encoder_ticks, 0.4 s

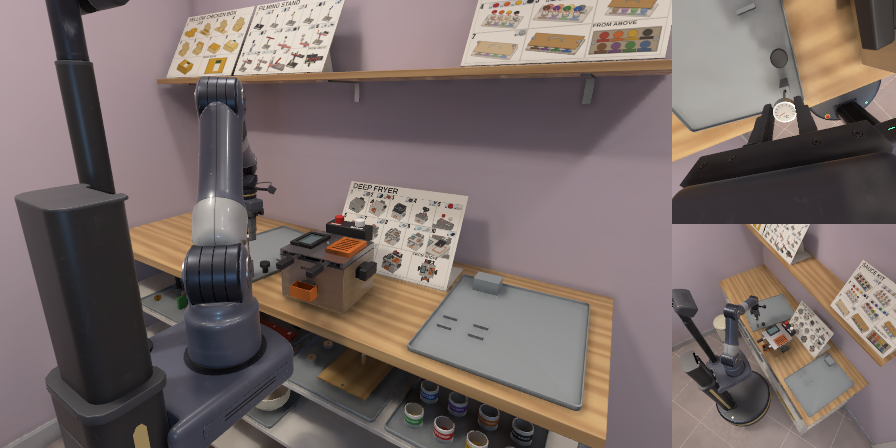R joints -41 36 81 0 63 49, 421 313 146, 0 0 -100, -14 -99 0, 30. Torso joints 505. Base. Camera -376 -580 563, 78 55 -31, 57 -82 0
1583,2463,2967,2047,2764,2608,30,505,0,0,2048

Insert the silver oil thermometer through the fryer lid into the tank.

1611,2386,2892,2047,2916,2568,1,505,0,0,2048
